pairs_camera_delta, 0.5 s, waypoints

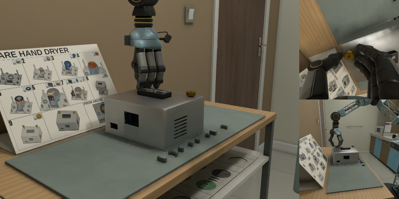R -18 -61 1048, 1 97 24, 43 22 -88, 37, tips 0 -31 176, 30 29 178, 0 29 178, -30 28 178. Camera 339, -1 -97 -24

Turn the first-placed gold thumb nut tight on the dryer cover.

position x=+1 y=+1 z=-1 rotation rx=+0.1 ry=+14.1 rz=+3.4 grip=-12 thumb thumb_x=+0 thumb_y=+6 thumb_z=+0 index index_x=+0 index_y=-5 index_z=+0 middle middle_x=+0 middle_y=-5 middle_z=+0 ring ring_x=+0 ring_y=-5 ring_z=+0
